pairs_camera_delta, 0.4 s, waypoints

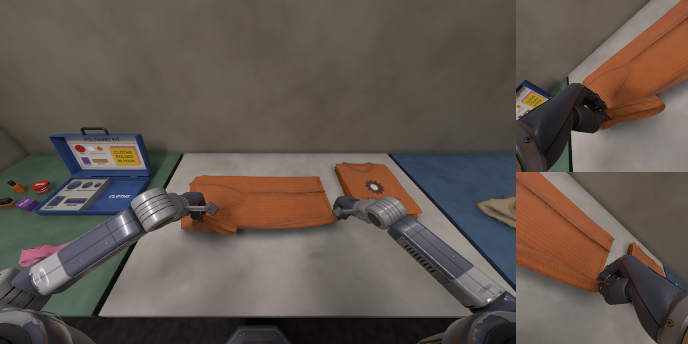R 313 176 670, 0 72 69, -1 -69 72, 0, tips 15 52 119, 22 59 126, 2 56 125, -13 50 121, -28 52 109. L -192 150 572, 0 73 68, 0 68 -73, 0, tips 13 -49 120, 22 -57 125, 3 -56 125, -13 -51 122, -28 -53 109. Base. Head 0 42. Camera 1449, 0 -74 -67

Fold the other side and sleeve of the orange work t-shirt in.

R: position x=+0 y=-15 z=+9 thumb thumb_x=+6 thumb_y=+25 thumb_z=-16 index index_x=-3 index_y=-26 index_z=-12 middle middle_x=+2 middle_y=-11 middle_z=-6 ring ring_x=+0 ring_y=+0 ring_z=+0 little little_x=+0 little_y=+0 little_z=+0 | L: position x=+0 y=-47 z=+29 rotation rx=+0.4 ry=+0.0 rz=+0.0 thumb thumb_x=+8 thumb_y=-29 thumb_z=-18 index index_x=-3 index_y=+22 index_z=-10 middle middle_x=+2 middle_y=+11 middle_z=-5 ring ring_x=+0 ring_y=+0 ring_z=+0 little little_x=+0 little_y=+0 little_z=+0
